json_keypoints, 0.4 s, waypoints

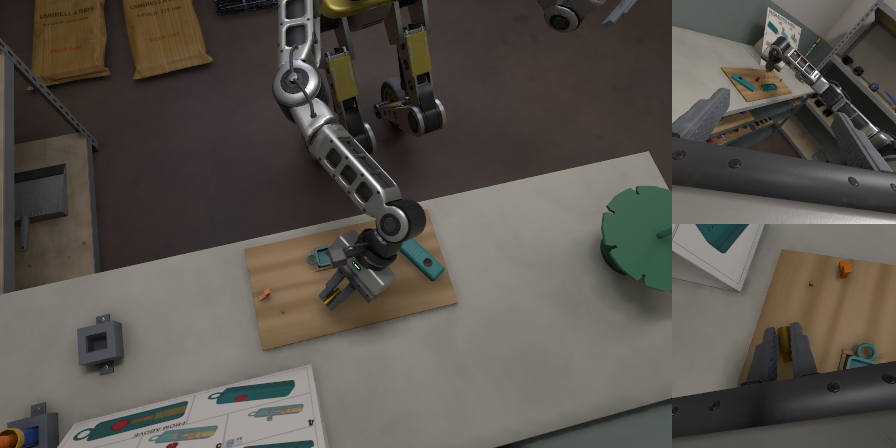R 651 -408 64, 20 -63 -75, -95 -30 0, 15. L 376 174 291, 43 -89 -13, -81 -45 39, 110. Camera 788 -470 869, -31 14 -94, 38 92 2
{"right": {"points": [626.7, -332.0, 153.5, 667.5, -402.7, 63.8, 634.6, -413.2, 63.8]}, "left": {"points": [324.0, 281.4, 306.6, 323.1, 145.2, 315.8, 428.1, 203.2, 265.6]}}

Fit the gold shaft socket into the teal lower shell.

{"right": {"points": [599.8, -330.6, 165.6, 650.6, -394.1, 76.8, 633.6, -404.5, 76.7]}}
